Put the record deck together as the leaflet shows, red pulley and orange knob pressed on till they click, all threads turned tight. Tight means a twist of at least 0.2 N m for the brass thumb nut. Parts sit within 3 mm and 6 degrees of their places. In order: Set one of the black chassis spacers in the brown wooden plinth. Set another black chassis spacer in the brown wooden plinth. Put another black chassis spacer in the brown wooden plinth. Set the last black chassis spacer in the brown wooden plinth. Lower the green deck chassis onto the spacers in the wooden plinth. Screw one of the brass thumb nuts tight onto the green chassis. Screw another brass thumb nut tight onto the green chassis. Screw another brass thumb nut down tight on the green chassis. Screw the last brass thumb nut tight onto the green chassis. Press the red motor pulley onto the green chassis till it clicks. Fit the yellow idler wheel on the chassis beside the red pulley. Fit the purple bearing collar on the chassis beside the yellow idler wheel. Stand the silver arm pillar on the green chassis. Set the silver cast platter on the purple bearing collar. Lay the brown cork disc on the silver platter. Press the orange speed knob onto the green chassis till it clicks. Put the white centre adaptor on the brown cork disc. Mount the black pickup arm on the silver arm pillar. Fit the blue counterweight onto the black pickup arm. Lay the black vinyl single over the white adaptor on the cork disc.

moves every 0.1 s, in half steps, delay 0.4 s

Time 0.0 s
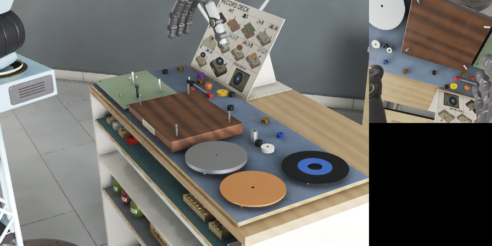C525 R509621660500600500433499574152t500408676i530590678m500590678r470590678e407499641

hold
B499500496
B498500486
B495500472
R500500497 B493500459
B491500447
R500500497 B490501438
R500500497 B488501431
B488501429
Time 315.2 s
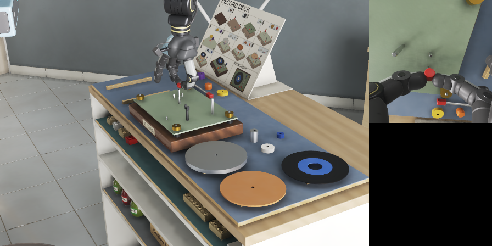C525 R493672690497600504445495583007t500482658i530597675m500513660r470597676e466509625

R500496524476482534500t500504498m500494497r500500499e527548556
R498500530468476541500t500505497i500499501m500493496r500499500e532560594
R496506537464474543500m500491496e535582610
R496516534464474541500t500506497i500498501m500490495r500499501e531598615
R497532525468480531500t500507496m500489494e523600602
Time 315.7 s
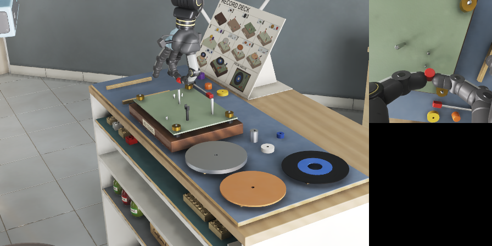C525 R493668691485599496440495580007t500482658i530597675m500513660r470597676e467511625

R497546518476486520500e515590579
R499544509485492511500r500499500e506562553
R499532502
R500518500
hold
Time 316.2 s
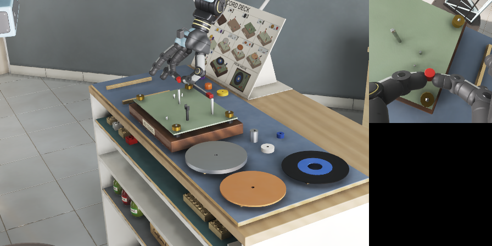C525 R491672698458583464427493568007t500482658i530595676m500512660r470596676e475532649

R500500500
hold
hold
R498502499
R497506498
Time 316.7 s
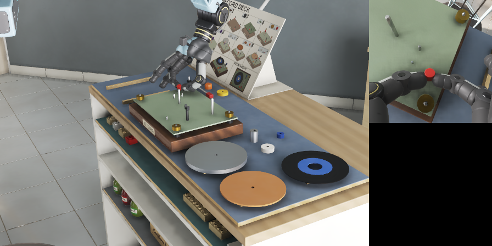C525 R491678699456580459425493566007t500482658i530595676m500512660r470595676e476541657

R497508498
R498508499
R500506500
R500506500
R500500500
hold
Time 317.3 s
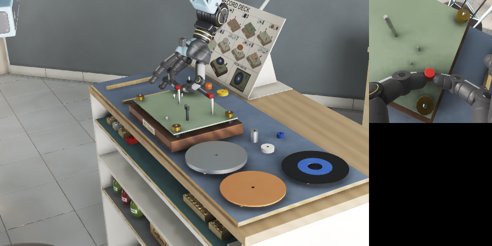C525 R490679699457580459425493566007t500482658i530595676m500512660r470595676e476541657

hold
hold
hold
hold
Rt500503498m500494497
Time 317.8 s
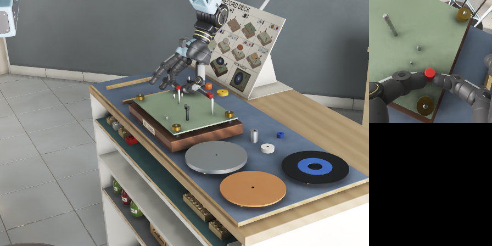C525 R490680699457580459425493566007t500483658i530595676m500513660r470595676e476542657

Rt500500499m500499500
Rt500499500m500501500
Rt500499500
Rt500499500m500501500
Rt500498500m500501500
Rt500494500i500502499m500506499r500502499
Rt500490501i500515492m500509499r500515492
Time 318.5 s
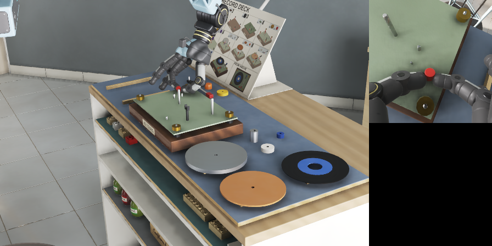C525 R490680699457580459425493566008t500482657i530595676m500513661r470595676e476542657

Rt500488502i500517491m500509500r500517491
Rt500489501i500516490r500516490
R498500499i500515489r500515489
Ri500512491m500501500r500513490
Ri500509493
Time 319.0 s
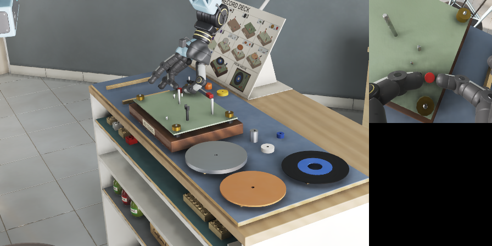C525 R490680699457580459425493566022t500476657i530604672m500521660r470603672e476542657

R500500500t500498501
Rt500500501r500502498
Rt500501501i500501499
Rt500502501
R500500500t500502501
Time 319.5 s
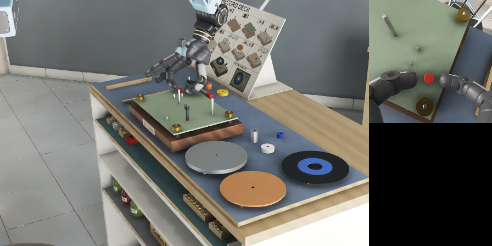C525 R490679699457580459425493566034t500467657i530624658m500524660r470623658e476541657

Rt500503501
hold
Rt500503500
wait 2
R500482500501500498500t500503500m500499500
R498464499505500496500t500503498i500499501m500495498r500499502
R500448497516502484500t500506497i500493506m500489495r500495504
R496448495528506474500t500501500i500501500m500501500r500501500
R497462493537508465500m500504502
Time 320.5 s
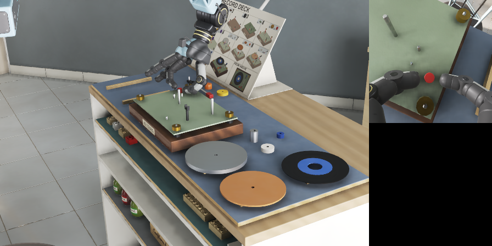C525 R490679699457580459425493566029t500472658i530624657m500524660r470624657e476541657

R495484494541508463500r500503498e473410407
R495498497541508463500e474434408
R497504498536506467500
R495512497528504474500e482466460
R497522500518502486500
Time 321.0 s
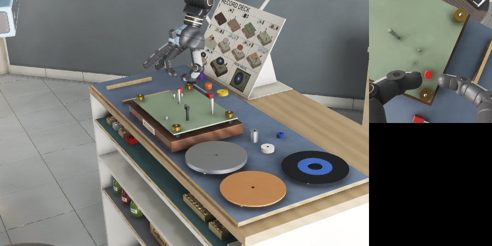C525 R490669698474594479427495568024t500475658i530624658m500522660r470625657e472521644

R499526502509502494500
R500518500
hold
hold
hold
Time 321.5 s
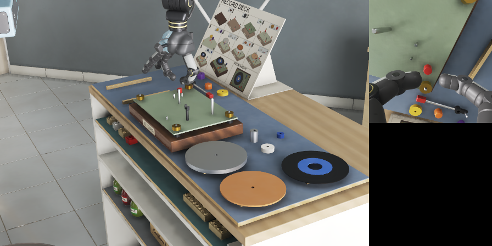C525 R490672699496600502428495570025t500475658i530625657m500523660r470625657e467510631

hold
R503506500
R504512501
R504522501
R503528502
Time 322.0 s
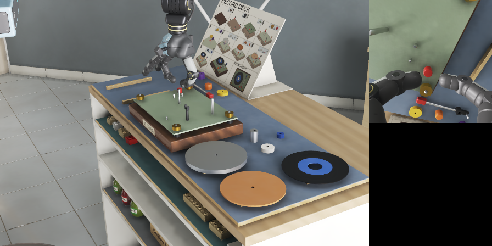C525 R490674699496600503429495570025t500475658i530625657m500523660r470625657e468511631

R502524501
R501516498t500503500m500498500
R500510497t500507500m500495500
R498508499
Rm500495500
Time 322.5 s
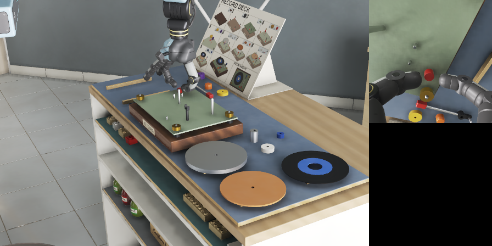C525 R491679699496600503429495570025t500475658i530625657m500523660r470625657e469514632

Rt500503500m500495500
Rt500498500m500499500
Rt500500499i500498502m500496498r500499501
Rt500503497i500493506m500492495r500495504
Rt500505497i500493506m500490494r500491507
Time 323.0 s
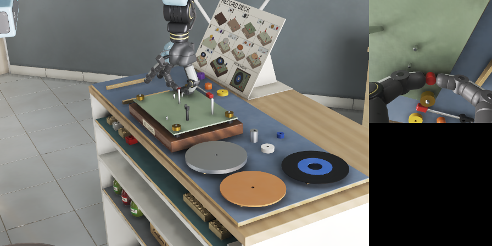C525 R491681699496600503429495570014t500481658i530625657m500518660r470625657e470516633

Rt500505497i500492506
Rt500506497i500492506m500491496r500492506
R500496500t500506498i500492506r500492506
R500484500i500492505r500492505
R501470498t500506498i500492505m500490496r500492505
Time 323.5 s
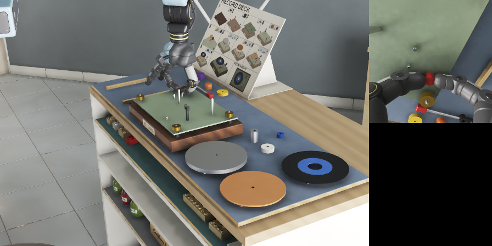C525 R491681699496600503429495570011t500481657i530619662m500515658r470618662e470516634

R502458487500506500500i500492505r500492505
R505456472500512500500i500492505r500492505
R508476457502518501500i500492504r500492504e487480459
R511502454502520501500e495498465
R507522466e504516483
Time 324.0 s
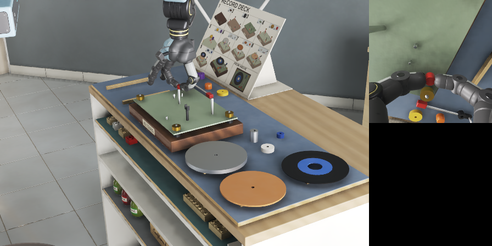C525 R491677699496600503429495570011t500482657i530606670m500515659r470606670e469514633

R504526488500506500500i500497501r500497501e507516500
R500518500e507514505
hold
hold
hold
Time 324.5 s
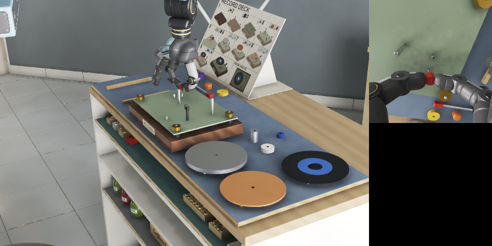C525 R493675689496600504439494579011t500482657i530597675m500515659r470597675e467510625

R500500500
R500502500
R501506498
R500510500
R500512500
R500512500
